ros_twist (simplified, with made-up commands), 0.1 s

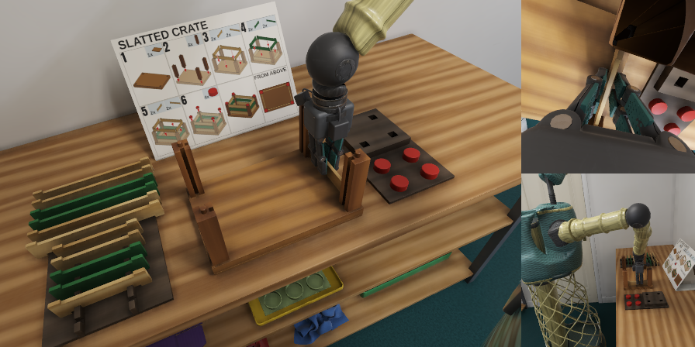R 573 -229 861, 0 0 -100, -27 -96 0, 16. Base. Camera 213 162 1361, 60 -37 -71, -60 -79 -9

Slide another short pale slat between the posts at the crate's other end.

twist: {linear: {x: 0.001, y: -0.002, z: 0.033}, angular: {x: 0.00, y: 0.00, z: 0.00}}
gripper: {position: 0.016}
cmd_vel: {linear: {x: 0.000, y: 0.000}, angular: {z: 0.00}}
